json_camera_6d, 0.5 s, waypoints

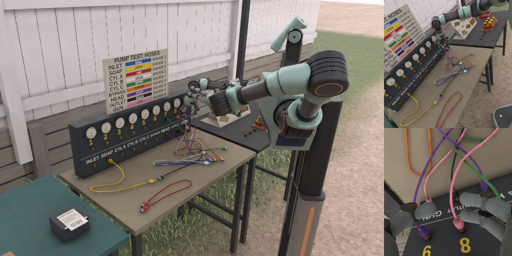R -22 -74 2038, -15 80 58, -86 18 -47, 28, tips 0 -23 129, 12 22 130, -12 22 130. L 87 -97 1247, -3 -8 100, 90 44 6, 126, tips 0 102 126, 12 -103 129, -12 -103 129. Base. Camera 981, 3 -91 -42
{"right": {"position": [-0.022, -0.074, 2.038], "rotation": [0.484, 0.566, -0.667, -0.862, 0.179, -0.474], "gripper": 0.028, "thumb": [0.000, -0.023, 0.129], "index": [0.012, 0.022, 0.130], "middle": [-0.012, 0.022, 0.130]}, "left": {"position": [0.087, -0.097, 1.247], "rotation": [0.444, -0.894, -0.059, 0.896, 0.440, 0.064], "gripper": 0.126, "thumb": [0.000, 0.102, 0.126], "index": [0.012, -0.103, 0.129], "middle": [-0.012, -0.103, 0.129]}, "base": [0.000, 0.000, 0.000]}

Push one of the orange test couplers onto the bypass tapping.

{"right": {"position": [0.016, -0.030, 2.003], "rotation": [-0.184, 0.592, -0.785, -0.983, -0.119, 0.141], "gripper": 0.028, "thumb": [0.000, -0.024, 0.130], "index": [0.012, 0.023, 0.131], "middle": [-0.012, 0.022, 0.130]}, "left": {"position": [0.086, -0.097, 1.248], "rotation": [0.453, -0.890, -0.057, 0.891, 0.449, 0.066], "gripper": 0.126, "thumb": [0.000, 0.102, 0.125], "index": [0.012, -0.103, 0.128], "middle": [-0.012, -0.103, 0.128]}, "base": [0.000, 0.000, 0.000]}
